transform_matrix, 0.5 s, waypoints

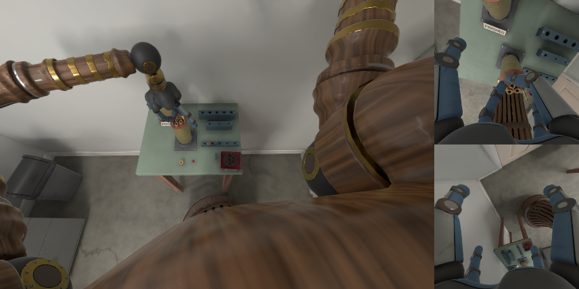R 108 -751 427, 0 0 -100, 0 100 0, 195, tips 0 -110 179, 109 0 179, 0 109 179, -109 0 179. L 561 2 229, 1 -1 -100, 67 -74 1, 6, tips 0 14 178, 115 0 177, 1 -12 178, -115 0 177. Base. Camera 94 -26 829, 39 -16 -91, -37 -93 0
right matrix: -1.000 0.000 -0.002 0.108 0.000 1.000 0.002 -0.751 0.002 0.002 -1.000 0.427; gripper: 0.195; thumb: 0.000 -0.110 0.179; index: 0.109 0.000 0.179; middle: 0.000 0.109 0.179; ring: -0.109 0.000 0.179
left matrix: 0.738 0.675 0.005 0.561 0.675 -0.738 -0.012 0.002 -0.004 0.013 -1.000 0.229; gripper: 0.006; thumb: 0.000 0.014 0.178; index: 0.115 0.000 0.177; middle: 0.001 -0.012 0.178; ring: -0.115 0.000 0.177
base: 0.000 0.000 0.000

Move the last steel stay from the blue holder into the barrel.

right matrix: -1.000 0.000 -0.001 0.108 0.000 1.000 0.002 -0.751 0.001 0.002 -1.000 0.427
left matrix: 0.738 0.675 0.006 0.561 0.675 -0.738 -0.012 0.003 -0.004 0.013 -1.000 0.233; gripper: 0.000; thumb: 0.000 -0.002 0.168; middle: 0.000 0.010 0.164
